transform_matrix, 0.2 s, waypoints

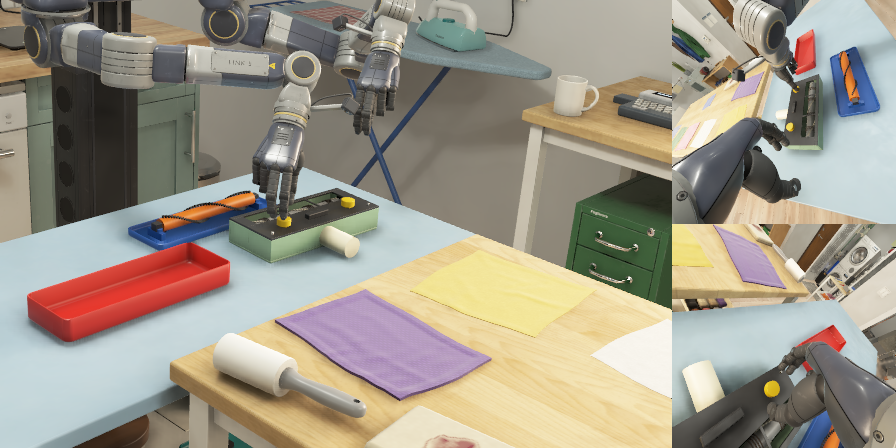R 619 -86 89, 0 0 -100, 52 -86 0, 51, tips 15 14 125, 24 80 126, 6 81 125, -10 40 66, -21 39 60. L 542 193 171, -1 0 -100, -53 85 0, 51, tips 15 -14 125, 24 -80 126, 6 -81 125, -10 -40 66, -21 -39 59. Base. Camera 1862 -1255 768, -64 67 -38, 70 71 7
right matrix: 0.855 0.518 -0.001 0.619 0.518 -0.855 0.000 -0.086 -0.001 0.000 -1.000 0.089; gripper: 0.051; thumb: 0.015 0.014 0.125; index: 0.024 0.080 0.126; middle: 0.006 0.081 0.125; ring: -0.010 0.040 0.066; little: -0.021 0.039 0.060
left matrix: -0.846 -0.533 -0.007 0.542 -0.533 0.846 0.000 0.193 0.006 0.004 -1.000 0.171; gripper: 0.051; thumb: 0.015 -0.014 0.125; index: 0.024 -0.080 0.126; middle: 0.006 -0.081 0.125; ring: -0.010 -0.040 0.066; little: -0.021 -0.039 0.059
base: 0.000 0.000 0.000

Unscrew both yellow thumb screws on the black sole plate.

right matrix: 0.855 0.518 -0.002 0.619 0.518 -0.855 0.001 -0.086 -0.001 -0.002 -1.000 0.089; gripper: 0.024; thumb: 0.016 0.027 0.122; index: 0.023 0.072 0.124; middle: 0.006 0.072 0.123; ring: -0.010 0.040 0.065; little: -0.021 0.039 0.058
left matrix: -0.962 -0.275 0.000 0.569 -0.275 0.962 -0.002 0.153 0.000 -0.002 -1.000 0.157; gripper: 0.022; thumb: 0.016 -0.029 0.122; index: 0.023 -0.072 0.124; middle: 0.006 -0.072 0.123; ring: -0.010 -0.040 0.064; little: -0.021 -0.039 0.058
